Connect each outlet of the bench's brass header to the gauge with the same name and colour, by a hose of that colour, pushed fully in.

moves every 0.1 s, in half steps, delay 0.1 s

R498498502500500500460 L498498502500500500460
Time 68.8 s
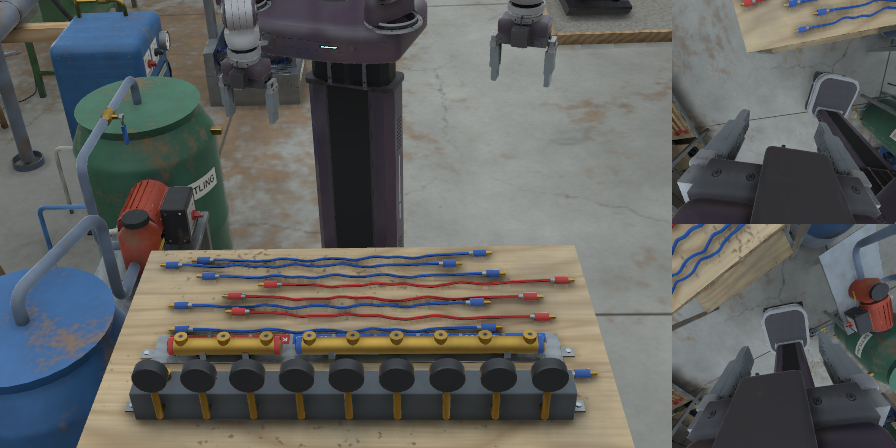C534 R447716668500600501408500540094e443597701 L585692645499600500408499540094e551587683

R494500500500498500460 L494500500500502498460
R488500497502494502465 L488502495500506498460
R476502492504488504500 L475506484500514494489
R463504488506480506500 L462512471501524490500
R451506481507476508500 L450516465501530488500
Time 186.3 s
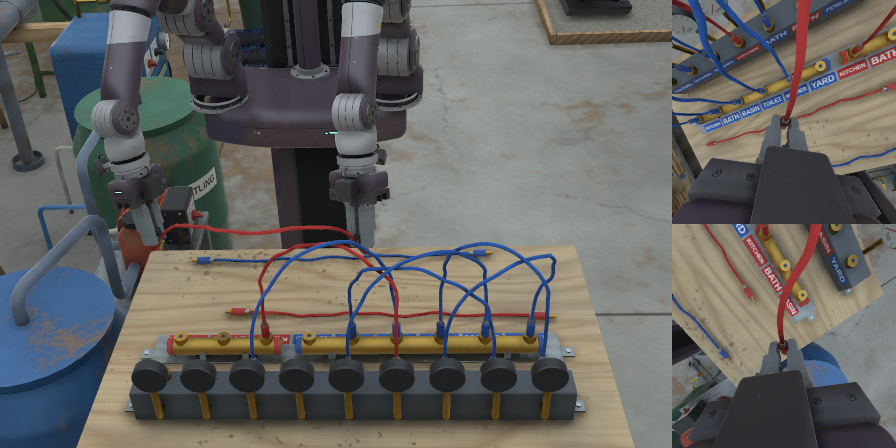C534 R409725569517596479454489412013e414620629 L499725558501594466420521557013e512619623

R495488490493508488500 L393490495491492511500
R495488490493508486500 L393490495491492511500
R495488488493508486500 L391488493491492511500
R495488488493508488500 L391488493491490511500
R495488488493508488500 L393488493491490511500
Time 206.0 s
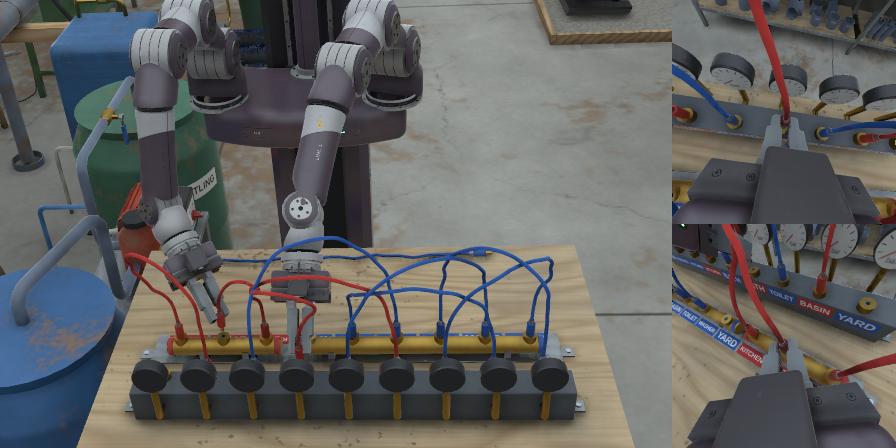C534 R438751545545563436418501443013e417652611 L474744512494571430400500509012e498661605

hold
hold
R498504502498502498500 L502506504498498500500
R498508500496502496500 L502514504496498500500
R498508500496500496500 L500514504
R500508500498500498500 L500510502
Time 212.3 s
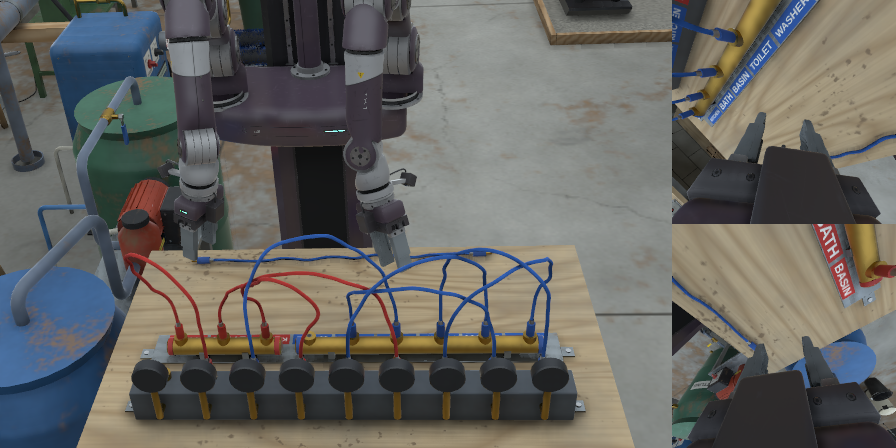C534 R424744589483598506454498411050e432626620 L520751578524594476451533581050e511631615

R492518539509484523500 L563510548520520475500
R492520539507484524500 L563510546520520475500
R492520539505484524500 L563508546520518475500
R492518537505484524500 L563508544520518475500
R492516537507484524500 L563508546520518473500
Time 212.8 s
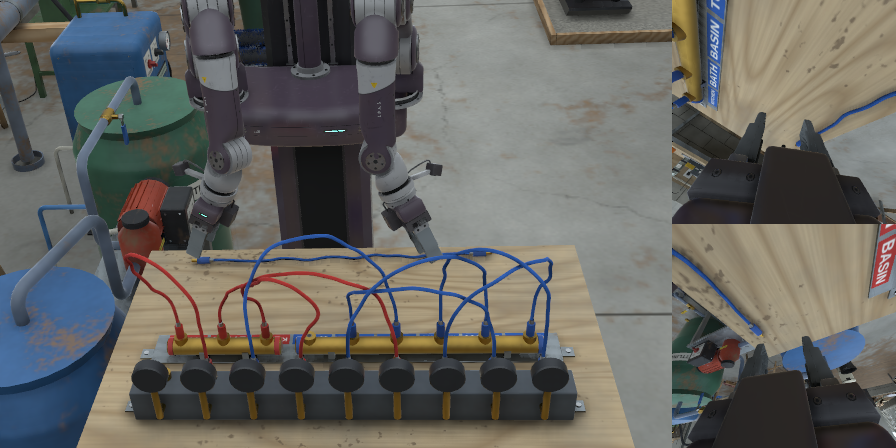C534 R422750599460591510469497405050e441632617 L537754590542590487475526593050e514634612

R492518537507484524500 L563506544520518473500
R492518537505484524500 L561506544520520475500
R492518535505484524500 L559508544520520475500
R492516533505486522500e524524499 L557506541518516475500e516534475
R494514528505488520500 L550504535517514479500
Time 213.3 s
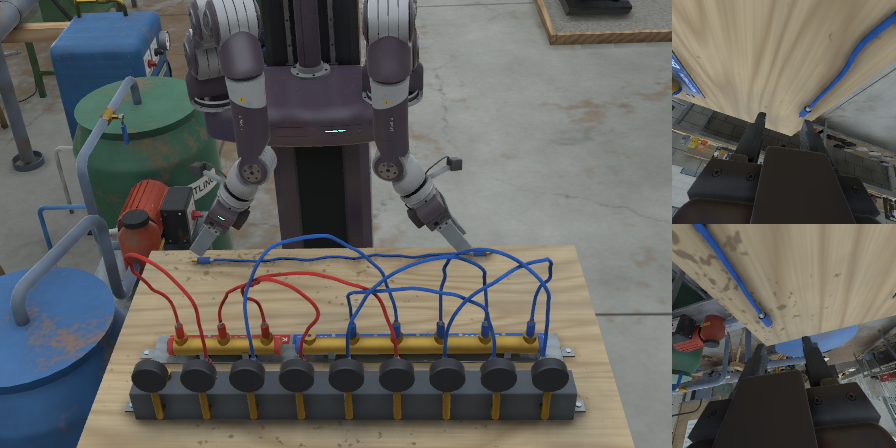C534 R420755608439579507485498401050e451640616 L554756601560579493497511599050e519641608

R495510522503492516500 L536502526513512483500
R497506514503494510500 L523500519507508490500
R499502510 L511500511504504494500
R498500506500498502500 L504500508
hold
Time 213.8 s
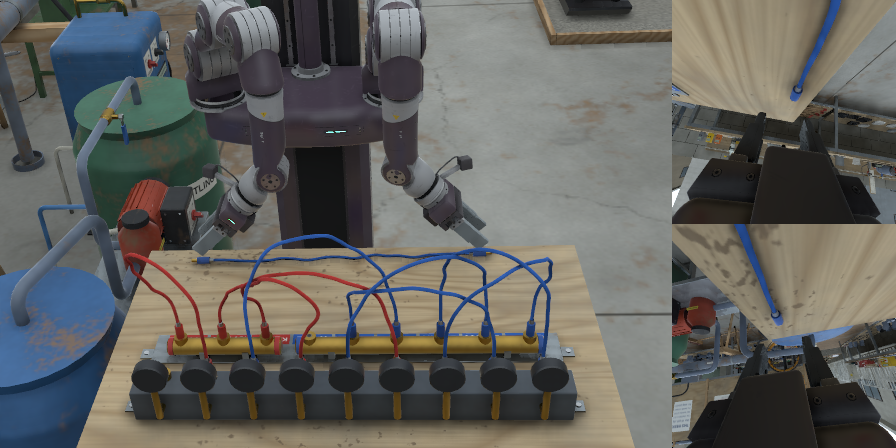C534 R419757613430571505493500400050e458647616 L563757607570572495507501600050e522647605

hold
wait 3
R498500500 L498498500
L496498500
hold
hold
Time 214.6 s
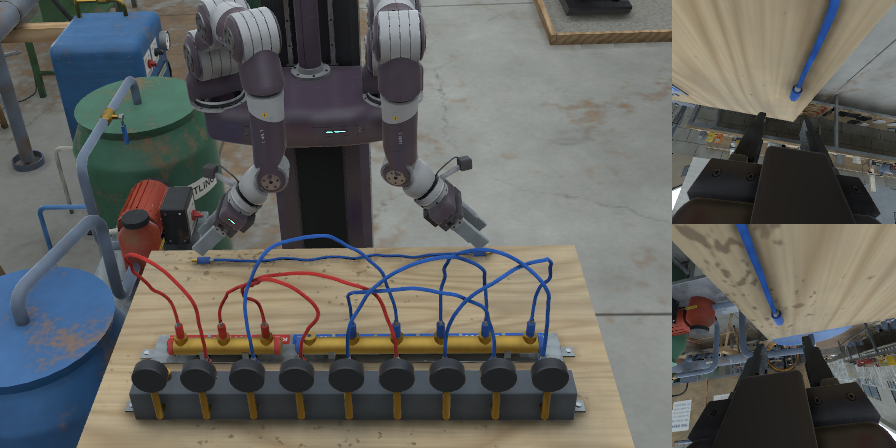C534 R419757613429571505493500400050e458647616 L563757607570571495507500600050e522647604

L500498502
R498500502500500500476 L500500502500500500476
R498508504500498500500 L498506504
R498518504500496500500 L495516508
R498532504500494500500 L493530510500498498500
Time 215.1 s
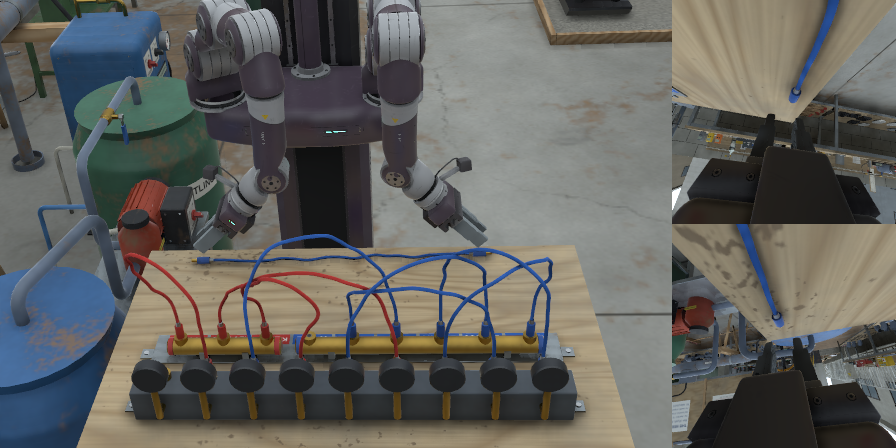C534 R419759613429571504495500400026e458648616 L563759607570571495507500600026e522648604

R498540506500492498500 L493540512
R500538504500492498500 L493540512
R500530502 L495530508500500500500
R500520502 L498518504
R500510502 L498508502
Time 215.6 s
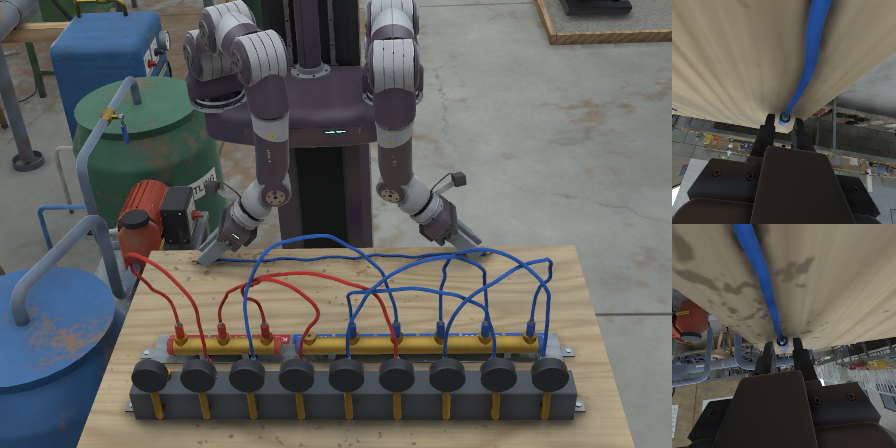C534 R419768614429571501500500400026e460657613 L562768610571570496506500600026e520659601

L498502502
hold
hold
R498500502500500500474 L500500502500500500474
hold
hold
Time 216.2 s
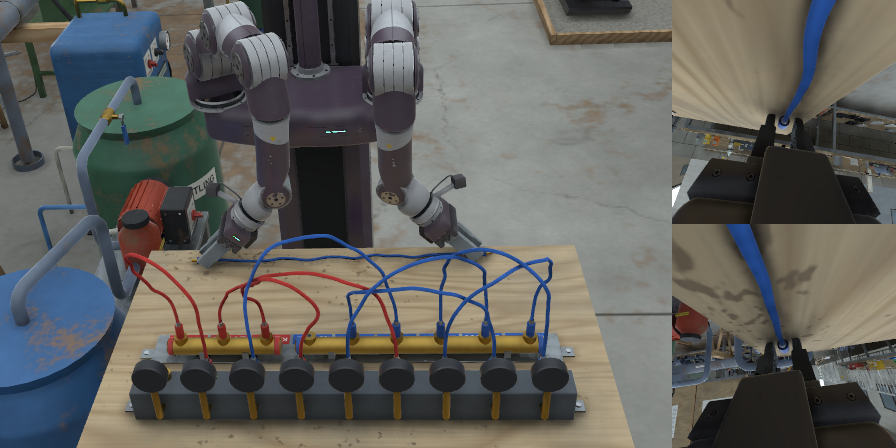C534 R419769614429571500500500400014e461659613 L562769610571570496506500600014e520660600

hold
L498498500
R500488502 L498486500
R502474502498500498500 L496472500498498502500
R506454504496504492500 L492454502497494508500
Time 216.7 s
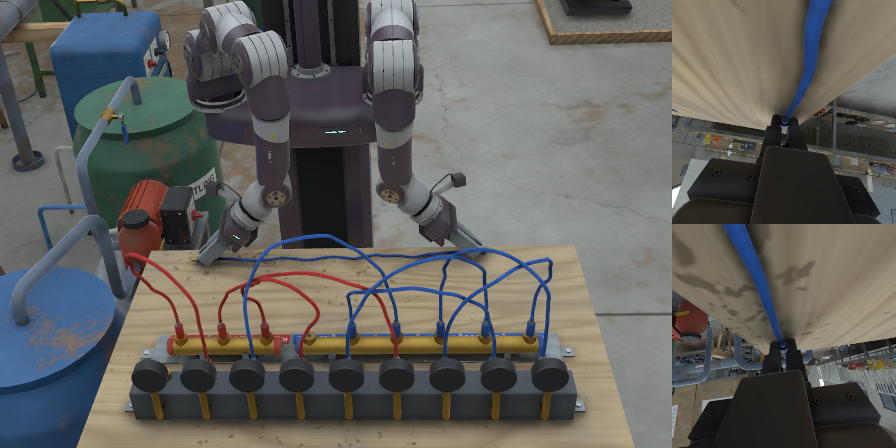C534 R419767614429571500500500400011e461658614 L562767610571571496506500600012e519659601

R510442503493506486500 L488442505495492512500
R508450503493506486500 L490450505493494512500
R506468504495506490500 L492466502495494510500
R502484500 L496484500
R500494500500502498500
